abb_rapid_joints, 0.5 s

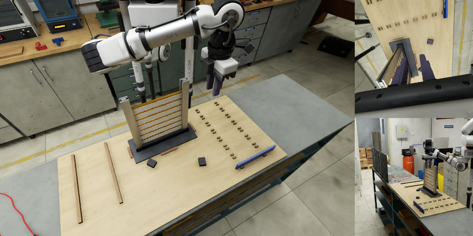R joints 24 110 -63 109 119 -107 -26, 566 232 325, 0 -1 -100, 87 50 -1, 26. Torso joints 671. Base. Camera 1018 149 695, -66 -5 -75, -6 100 -2
MoveAbsJ [23.9,109.7,-63.4,108.6,118.7,-107.5,-26.3], vmax, fine, tool0;
g_MoveTo 25.9;
Set_torso [670.7];
Set_base [0.0,0.0,0.0];

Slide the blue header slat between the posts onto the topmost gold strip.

MoveAbsJ [7.4,106.2,-75.0,99.4,109.0,-101.7,-24.1], vmax, fine, tool0;
